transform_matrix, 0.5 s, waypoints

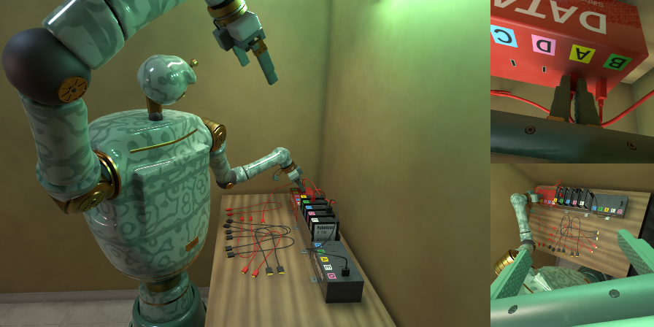R 366 21 691, 11 62 -78, 80 -52 -29, 110. L 288 688 107, 47 26 -84, -49 87 0, 8. Base. Camera 645 -542 700, -46 82 -34, 88 48 -2
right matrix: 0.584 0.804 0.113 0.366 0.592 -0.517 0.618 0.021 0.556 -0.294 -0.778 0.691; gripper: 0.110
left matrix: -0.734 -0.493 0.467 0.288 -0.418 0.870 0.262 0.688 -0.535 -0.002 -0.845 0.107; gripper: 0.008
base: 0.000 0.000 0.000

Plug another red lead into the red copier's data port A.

right matrix: 0.584 0.804 0.113 0.366 0.592 -0.517 0.619 0.021 0.556 -0.294 -0.778 0.691
left matrix: -0.734 -0.493 0.467 0.288 -0.418 0.870 0.262 0.688 -0.536 -0.003 -0.844 0.108; gripper: 0.023
